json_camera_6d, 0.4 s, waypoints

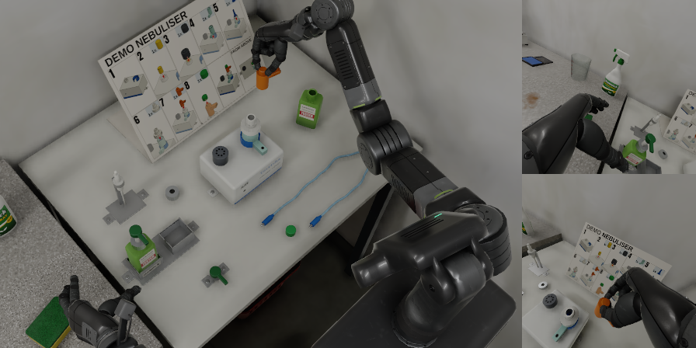R 5 -242 1382, -25 72 65, -81 -52 27, 5, tips 15 32 124, 15 60 126, 6 45 63, -10 43 56, -22 42 51. L -293 211 1134, 7 -40 92, 99 12 -2, 96, tips 15 12 123, 21 -106 124, 4 -106 125, -13 -107 122, -28 -104 102. Base. Camera 1322, 5 -52 -85
{"right": {"position": [0.005, -0.242, 1.382], "rotation": [-0.536, 0.461, -0.707, -0.807, -0.525, 0.269], "gripper": 0.005, "thumb": [0.015, 0.032, 0.124], "index": [0.015, 0.060, 0.126], "middle": [0.006, 0.045, 0.063], "ring": [-0.010, 0.043, 0.056], "little": [-0.022, 0.042, 0.051]}, "left": {"position": [-0.293, 0.211, 1.134], "rotation": [0.105, -0.910, -0.401, 0.992, 0.124, -0.022], "gripper": 0.096, "thumb": [0.015, 0.012, 0.123], "index": [0.021, -0.106, 0.124], "middle": [0.004, -0.106, 0.125], "ring": [-0.013, -0.107, 0.122], "little": [-0.028, -0.104, 0.102]}, "base": [0.000, 0.000, 0.000]}

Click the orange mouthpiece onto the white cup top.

{"right": {"position": [-0.015, -0.189, 1.358], "rotation": [-0.184, 0.600, -0.778, -0.976, -0.206, 0.072], "gripper": 0.000, "thumb": [0.017, 0.052, 0.117], "index": [0.019, 0.040, 0.118], "middle": [0.006, 0.045, 0.063], "ring": [-0.011, 0.043, 0.056], "little": [-0.021, 0.041, 0.051]}, "left": {"position": [-0.293, 0.211, 1.134], "rotation": [0.106, -0.910, -0.402, 0.992, 0.124, -0.021], "gripper": 0.096, "thumb": [0.015, 0.012, 0.123], "index": [0.021, -0.106, 0.124], "middle": [0.004, -0.106, 0.125], "ring": [-0.013, -0.107, 0.122], "little": [-0.028, -0.104, 0.102]}, "base": [0.000, 0.000, -0.001]}
